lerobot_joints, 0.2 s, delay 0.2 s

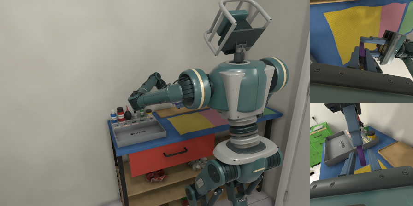R joints 26 17 -46 100 64 -37 -33, 466 99 125, 34 90 -27, 93 -36 0, 31. L joints 64 40 -62 88 101 -86 23, 474 123 153, -19 -53 -83, -29 -77 56, 13. Torso joints 385. Base. Camera -745 644 685, 88 -28 -37, -33 -94 -6
{"right_j1.pos": 26.1, "right_j2.pos": 16.5, "right_j3.pos": -46.0, "right_j4.pos": 100.1, "right_j5.pos": 64.1, "right_j6.pos": -36.8, "right_j7.pos": -33.1, "right_grip.pos": 28, "left_j1.pos": 64.2, "left_j2.pos": 40.0, "left_j3.pos": -61.6, "left_j4.pos": 88.0, "left_j5.pos": 101.4, "left_j6.pos": -86.4, "left_j7.pos": 22.6, "left_grip.pos": 11, "t1.pos": 385.3, "forward.pos": 0.0, "left.pos": 0.0, "turn_left.pos": 0.0}

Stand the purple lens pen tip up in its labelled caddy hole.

{"right_j1.pos": 25.0, "right_j2.pos": 19.9, "right_j3.pos": -44.8, "right_j4.pos": 103.6, "right_j5.pos": 65.6, "right_j6.pos": -37.4, "right_j7.pos": -32.7, "right_grip.pos": 28, "left_j1.pos": 65.4, "left_j2.pos": 40.6, "left_j3.pos": -60.9, "left_j4.pos": 87.5, "left_j5.pos": 102.1, "left_j6.pos": -88.1, "left_j7.pos": 21.7, "left_grip.pos": 9, "t1.pos": 385.3, "forward.pos": 0.2, "left.pos": 0.0, "turn_left.pos": 0.0}
